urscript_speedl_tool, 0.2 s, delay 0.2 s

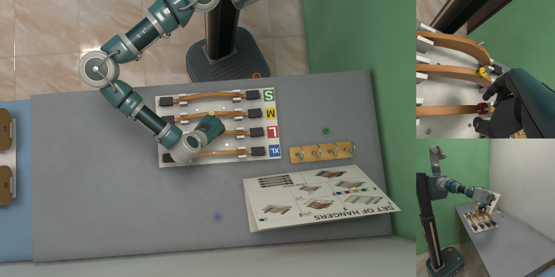R 7 1225 186, 23 97 -11, 43 0 90, 19, tips 15 23 124, 15 71 125, 6 44 73, -9 39 64, -22 39 58. Base. Camera 2119, 0 99 13, 100 1 0

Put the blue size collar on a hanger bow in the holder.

speedl(in_tool([-0.016, -0.001, -0.059, 0.00, 0.00, 0.00]), a=5)
rq_move(203)
set_thumb([0.000, 0.000, 0.000])
set_index([0.000, 0.000, 0.000])
set_middle([0.000, 0.000, 0.000])
set_ring([0.000, 0.005, 0.003])
set_little([0.000, 0.000, 0.000])
set_base([0.000, 0.000, 0.00])
